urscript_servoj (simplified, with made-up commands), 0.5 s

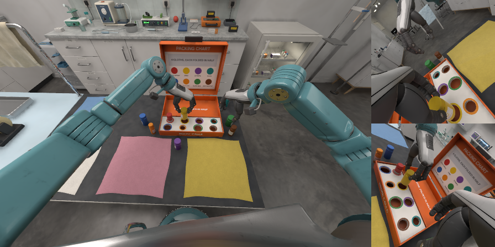R joints 44 52 -29 128 52 -86 30, 470 -230 152, 0 0 -100, 94 34 0, 53, tips 15 13 124, 21 81 126, 4 81 125. L joints 75 -1 -53 53 77 -79 -52, 552 -61 111, -1 0 -100, 7 100 0, 25, tips 15 -24 124, 21 -64 126, 4 -65 125. Torso joints 276. Base. Head -8 52. Camera 155 -10 524, 61 -9 -79, -14 -99 0
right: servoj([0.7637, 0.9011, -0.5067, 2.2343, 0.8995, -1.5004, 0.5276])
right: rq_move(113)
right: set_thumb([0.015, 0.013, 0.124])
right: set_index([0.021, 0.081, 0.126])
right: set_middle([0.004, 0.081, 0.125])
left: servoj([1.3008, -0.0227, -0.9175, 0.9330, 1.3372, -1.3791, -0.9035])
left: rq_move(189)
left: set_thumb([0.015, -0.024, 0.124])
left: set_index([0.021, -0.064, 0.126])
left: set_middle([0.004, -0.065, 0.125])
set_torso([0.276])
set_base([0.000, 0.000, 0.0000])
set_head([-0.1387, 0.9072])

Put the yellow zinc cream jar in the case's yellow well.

right: set_thumb([0.015, 0.012, 0.124])
right: set_index([0.021, 0.082, 0.126])
left: servoj([1.2852, -0.0217, -0.9217, 0.9325, 1.3273, -1.3622, -0.9137])
left: rq_move(228)
left: set_thumb([0.016, -0.038, 0.121])
left: set_index([0.021, -0.054, 0.123])
left: set_middle([0.004, -0.062, 0.124])
